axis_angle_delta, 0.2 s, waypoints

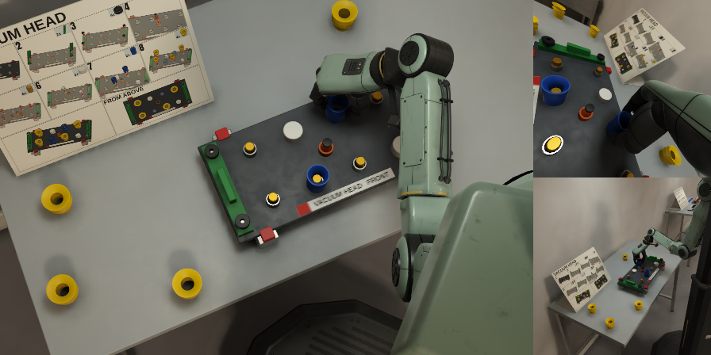R 455 281 937, 0 0 -100, -10 100 0, 19, tips 20 29 149, 21 79 150, 8 54 76, -13 52 68. Base. Camera -149 164 2245, 30 13 -94, 41 -91 1

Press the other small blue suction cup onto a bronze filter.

position: 0.0 0.0 -0.8; rotation: 0.31 -0.35 0.88 0.6; gripper: 0.3; thumb: 0.4 2.6 -0.7; index: 0.4 -2.4 -0.8; middle: 0.0 -0.1 0.0; ring: 0.0 -0.1 0.0
base: -0.1 0.0 0.0
